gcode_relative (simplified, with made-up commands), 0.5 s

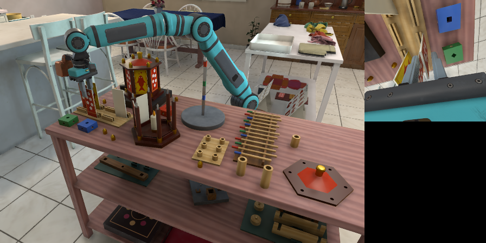R 754 -592 887, 0 0 -100, 99 -11 0, 26. Camera 1522 172 1336, -79 -33 -51, -38 93 0

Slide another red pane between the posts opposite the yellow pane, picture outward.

G91 G1 X-0.7 Y-0.1 Z-1.4 A0.1 B0.1 C-0.5 S0.0
